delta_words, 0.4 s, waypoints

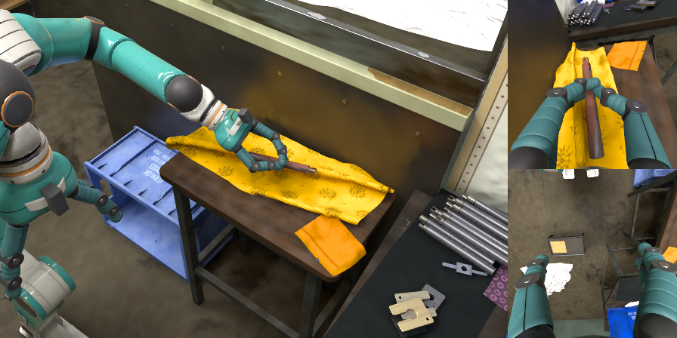R -238 522 360, 0 100 0, 61 0 80, 126, tips 0 -75 146, 12 74 147, -12 74 147. L 51 737 713, 81 50 -31, -49 26 -83, 0, tips 0 8 144, 12 3 143, -12 -16 147. Camera 778, 0 73 68, 100 0 0

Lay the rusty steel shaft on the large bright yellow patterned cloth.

R right 0 L left 1 down 6 tipaway 0t500483491i500509495m500519492
